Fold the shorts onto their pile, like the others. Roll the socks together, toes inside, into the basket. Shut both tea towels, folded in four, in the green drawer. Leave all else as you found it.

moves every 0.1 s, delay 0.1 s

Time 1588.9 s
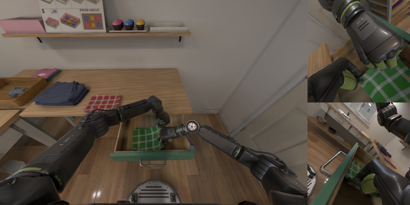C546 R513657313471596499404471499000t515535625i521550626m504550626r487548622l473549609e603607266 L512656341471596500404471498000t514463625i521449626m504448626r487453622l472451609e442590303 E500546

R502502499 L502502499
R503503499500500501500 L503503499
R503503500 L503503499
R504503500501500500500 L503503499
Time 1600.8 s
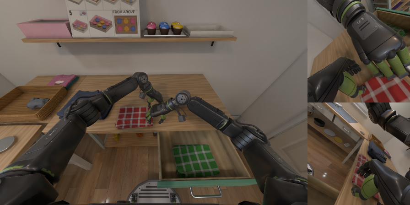C546 R502628331485599500401485498044t515518624i521576625m504576625r487577622l473579609e590596289 L502628360485599499401485498043t515482624i521424626m504424625r488424622l472422609e435577307 E500546

R490505508 L490505509500500501500
R491504509500500501500 L491504508500500502500
R491505509 L491504508
R494508506501500501500 L493508506
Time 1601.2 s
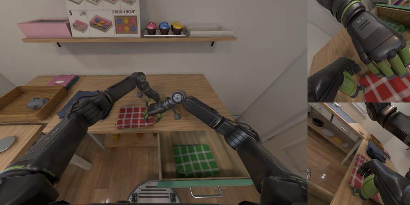C546 R498631335484599499401483498044t515518624i521576625m504576625r487577622l473579609e586597291 L498631364483599499401483498043t515482624i521424626m504424625r488424622l472422609e437577308 E500546

R496511502 L496512503
R498513501 L498513500
R498512501 L498512500
R498508500 L498507500
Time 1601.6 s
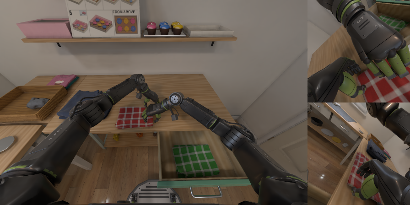C546 R496636338483598500402483498044t515518624i521576625m504576625r487577622l473579609e583599291 L496636366483598500402483498043t515482624i521424626m504424625r488424622l472422609e439578307 E500546

L499502499
hold
hold
hold
hold
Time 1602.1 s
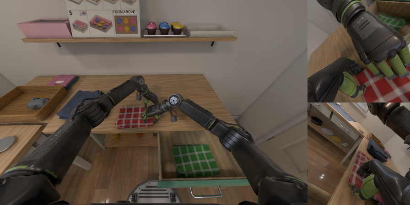C546 R495638338483598500402483498044t515518624i521576625m504576625r487577622l473579609e582600291 L495638367483598500402483498043t515482624i521424626m504424625r488424622l472422609e439579307 E500546

R501499499
hold
R500498499
hold
hold
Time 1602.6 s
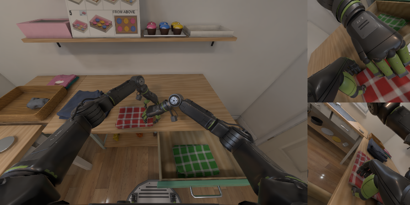C546 R496638338483598500402483498044t515518624i521576625m504576625r487577622l473579609e582600291 L495638367483598500402483498043t515482624i521424626m504424625r488424622l472422609e439579307 E500546

R500499499
R500500499 L500500498
R500501499 L500501498
R500501499 L500501499
R500501499 L500501499
R500501499 L500501498
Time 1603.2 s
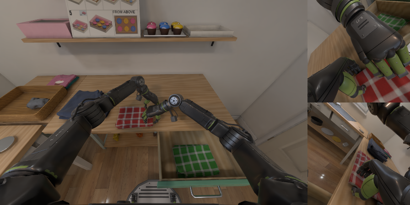C546 R496638338483598500402483498044t515518624i521576625m504576625r487577622l473579609e582600291 L495639367483598500402483498043t515482624i521424626m504424625r488424622l472422609e440579307 E500546

R499501499 L499502498
R499501499 L499502499
R500502499 L499502499
hold
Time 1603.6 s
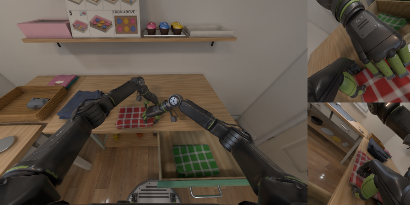C546 R496639338483598500402483498044t515517624i521576625m504576625r487577622l473579609e582600291 L495639367483599500401483498043t515482624i521424625m504424625r488424622l472422609e440580307 E500546

L499502499i500499500
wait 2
Rt500505500i500496500m500496500r500495500l500493500 Lt500495500i500504500m500505500r500505500l501505500
hold
R499501499i500496500m500496500r500495500l500494500 Lt500495500i500504500m500505500r500505500l500505500
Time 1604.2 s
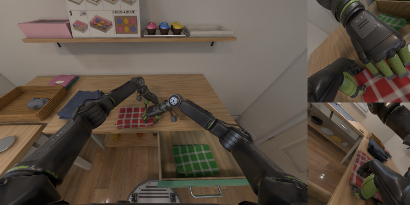C546 R496639339483599500401483498040t515519624i521574625m504574625r487574622l473575609e582600291 L495640367483599500401483498039t515480624i521426625m504427625r488426622l473425609e440580307 E500546

Rt500504500i500496500m500496500r500495500l500494500 Lt500496500i500504500m500505500r500505500l500505500
Rt500504500i500496500m500496500r500495500 Lt500496500i500504500m500505500r500505500l500505500
R499500498i500496500m500496500r500495500l500495500 Lt500496500i500504500m500505500r500505500l500505500
Rt500504500i500496500m500496500r500495500l500495500 L498501498t500496500i500504500m500505500r500505500l500505500
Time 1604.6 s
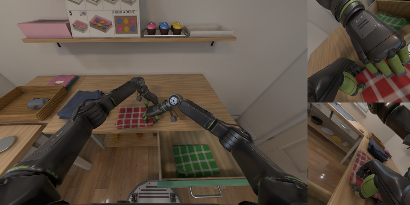C546 R496639339483599500401483498032t515523624i521570625m504570625r487568622l473568609e582600291 L495640367483599500401483498029t515476624i521430625m504432625r488432622l473430609e440580307 E500546

Rt500504500i500496500m500496500r500495500 Lt500496500i500504500m500505500r500505500l500505500
Rt500504500i500496500m500496500r500495500l500496500 Lt500496500i500504500m500505500r500505500l500505500
Rt500504500i500496500m500496500r500495500l500496500 Lt500496500i500504500m500505500r500506500l500505500
Rt500504500i500496500m500496500r500495500l500496500 Lt500496500i500504500m500505500r500506500l500505500
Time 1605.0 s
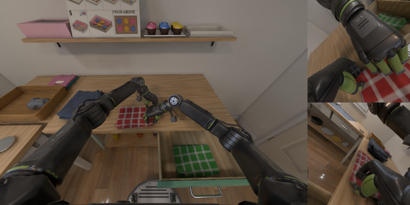C546 R496639338483599500402483498023t515527624i521565625m504565625r487562622l473563609e582600291 L495640367483599500401483498019t515471624i521435625m504438625r488438622l472437609e440580307 E500546

Rt500505500i500496500m500496500r500495500l500496500 Lt500496500i500504500m500505500r500506500l500506500
Rt500505500i500496500m500496500r500494500l500496500 L499501499t500495500i500504500m500505500r500506500l500506500
Rt500505500i500496500m500496500r500494500l500496500 Lt500495500i500504500m500506500r500506500l500506500
R500500499t500505500i500496500m500495500r500494500l500496500 Lt500494499i500504500m500506499r500506500l500506500
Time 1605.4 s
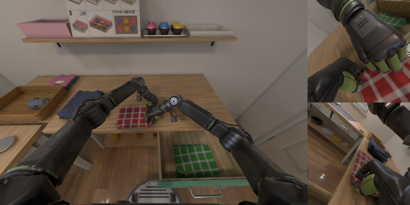C546 R496639338483598500402483498013t515532624i521560625m504560625r487556622l473558609e582600291 L495640367483599500402483498010t515467625i521440625m504444626r488446622l472444609e440580307 E500546

R500501499t500505500i500495500m500495500r500494500l500496500 Lt499493499i500504500m500507499r500505499l501505500
R499502499t500506500i500495500m500495500r500495499l500496500 Lt499497499i500505500m500507499
Rt500508500i500494500m500495500l500496500 L498502498i500506500
Rt500504499i500493499m500494500l500496500 Li500507499
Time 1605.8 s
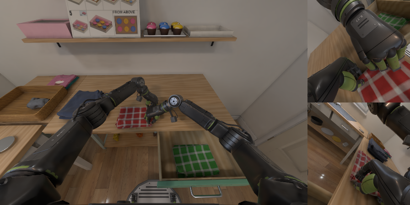C546 R496639338482598500402482498007t515534625i521556626m504555626r487549622l473553609e582600291 L495640367483599500402483498006t515466625i521442626m504448627r488452621l473450610e440580307 E500546

Ri500491498m500494499 L498502499t500496499i500508499
R500502499t501508498i500494498m501497499 Lt500490498i499506498m500505498
Rt502522494i499490496m501496497 Lt502476492i498512495m501508496
Rt504534487i498485493m501493495 Lt504464485i498519491m501511494
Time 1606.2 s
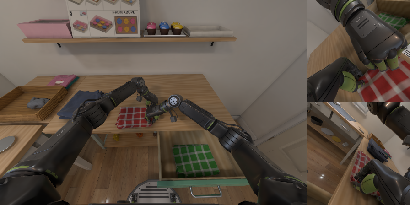C546 R495639339482598500402482498005t514532626i521552626m503552626r487548622l473549609e582600291 L495640367483599500401483498006t515469626i522446627m503451627r488453621l473451609e440580307 E500546

Rt507541480i498482491m501490494 Lt504462482i498519490m502511493
Rt508540481
Lm503510494
R500501498 Li497519491
